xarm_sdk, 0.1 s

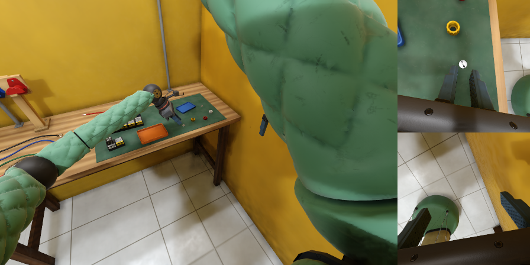R 555 -459 155, 0 0 -100, 0 -100 0, 110. L 867 -115 38, -3 -53 -85, -100 5 0, 20. Camera 145 -23 601, 71 -20 -67, -27 -96 0
right.set_servo_cartesian([554.6, -459.4, 155.1, 179.9, 0.2, 0.0])
right.set_gripper_position(850)
left.set_servo_cartesian([866.7, -114.9, 38.2, -179.9, -31.8, -93.2])
left.set_gripper_position(155)

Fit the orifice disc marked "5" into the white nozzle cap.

right.set_servo_cartesian([554.7, -459.5, 154.9, 179.9, 0.1, 0.0])
left.set_servo_cartesian([866.4, -122.3, 34.1, -180.0, -32.1, -95.2])
